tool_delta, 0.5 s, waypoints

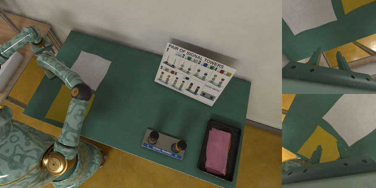R -479 1029 492, 1 100 1, 80 -1 60, 49. L -598 1031 661, 0 100 0, -81 -1 -59, 49. Base. Camera 2005, 0 94 35, 100 0 0

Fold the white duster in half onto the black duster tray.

R478608528500500468493 L530448528500500468493 B500500500
